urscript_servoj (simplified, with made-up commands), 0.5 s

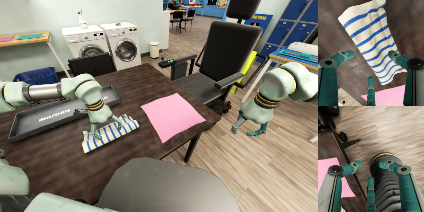R joints 90 53 -81 113 -128 121 18, 451 -268 131, 0 0 -100, -100 0 0, 46, tips 0 -31 147, 27 15 146, -27 15 147. L joints 97 69 -101 127 -123 102 73, 373 325 74, 0 0 -100, 70 72 0, 89, tips 0 53 147, 45 -26 147, -45 -26 147. Torso joints 245. Base. Camera 105 17 539, 70 14 -70, 20 -98 0
right: servoj([1.5675, 0.9295, -1.4160, 1.9711, -2.2410, 2.1115, 0.3190])
right: rq_move(173)
right: set_thumb([0.000, -0.031, 0.147])
right: set_index([0.027, 0.015, 0.146])
right: set_middle([-0.027, 0.015, 0.147])
left: servoj([1.6948, 1.1960, -1.7706, 2.2243, -2.1400, 1.7794, 1.2700])
left: rq_move(95)
left: set_thumb([0.000, 0.053, 0.147])
left: set_index([0.045, -0.026, 0.147])
left: set_middle([-0.045, -0.026, 0.147])
set_torso([0.245])
set_base([0.000, 0.000, 0.0000])

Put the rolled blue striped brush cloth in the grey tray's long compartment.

right: set_middle([-0.026, 0.015, 0.147])
left: servoj([1.5701, 1.1597, -1.7921, 2.2265, -2.2196, 1.6697, 1.3524])
left: rq_move(94)
left: set_thumb([0.000, 0.052, 0.147])
left: set_index([0.046, -0.026, 0.147])
left: set_middle([-0.046, -0.026, 0.147])
set_base([0.000, 0.000, -0.0004])
